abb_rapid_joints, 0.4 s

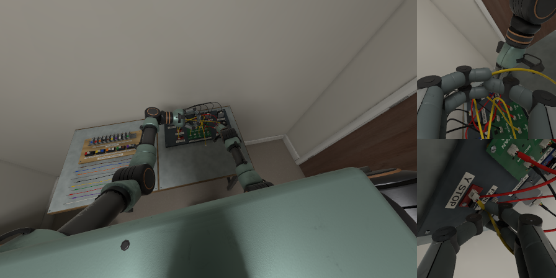R joints 8 -6 73 -12 -36 -32, 617 -205 60, 71 -5 -71, 58 62 53, 0, tips 0 -2 145, 12 6 148, -12 3 147. L joints 34 -10 49 64 -82 -44, 583 -77 233, 0 -95 -31, -77 20 -61, 0, tips 0 6 130, 12 -3 130, -12 -3 131. Torso joints 889. Base. Camera 119 -15 812, 50 -11 -86, -22 -98 0
T_ROB_R: MoveAbsJ [7.7,-5.8,73.4,-12.4,-36.4,-31.8], vmax, fine, tool0;
T_ROB_R: g_MoveTo 0.0;
T_ROB_R: Set_thumb [0.0,-2.3,145.3];
T_ROB_R: Set_index [11.5,5.6,147.6];
T_ROB_R: Set_middle [-11.5,3.2,147.1];
T_ROB_L: MoveAbsJ [34.3,-9.6,48.9,64.4,-81.8,-44.2], vmax, fine, tool0;
T_ROB_L: g_MoveTo 0.0;
T_ROB_L: Set_thumb [0.0,5.5,129.7];
T_ROB_L: Set_index [11.5,-2.6,130.4];
T_ROB_L: Set_middle [-11.5,-2.9,130.7];
Set_torso [888.7];
Set_base [0.0,0.0,0.0];

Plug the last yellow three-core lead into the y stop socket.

T_ROB_R: MoveAbsJ [8.0,-5.5,71.7,-12.4,-35.4,-31.4], vmax, fine, tool0;
T_ROB_R: Set_thumb [0.0,7.6,140.1];
T_ROB_R: Set_index [11.5,-5.5,142.8];
T_ROB_R: Set_middle [-11.5,-5.7,143.1];
T_ROB_L: MoveAbsJ [34.7,-9.6,48.3,64.4,-81.7,-44.3], vmax, fine, tool0;
T_ROB_L: Set_thumb [0.0,-8.8,118.4];
T_ROB_L: Set_index [11.5,9.2,122.5];
T_ROB_L: Set_middle [-11.5,8.2,122.5];
Set_base [-0.2,0.0,0.0];
